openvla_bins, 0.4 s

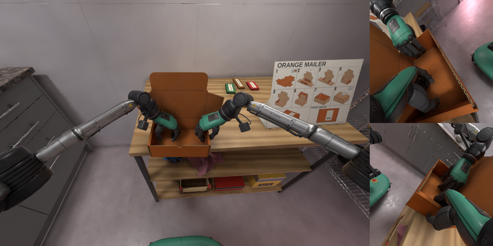R 91 70 596, -2 70 71, -100 -1 -2, 4, tips 15 37 123, 21 56 124, 4 57 123, -12 62 121, -27 59 109. L -79 67 609, -16 70 69, -98 -2 -20, 40, tips 15 -19 125, 21 -75 125, 4 -74 125, -12 -75 122, -28 -76 109. Base. Head -4 38. Camera 1285, 1 -70 -72

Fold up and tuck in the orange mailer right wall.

128 126 126 128 128 128 0 128 131 126 128 124 128 128 125 128 128 125 127 128 126 128 128 128 128 128 128 128 128 128 128 128 128 128 128 128 128 128 128 128 128 128 128 128 128 128 128 128 128
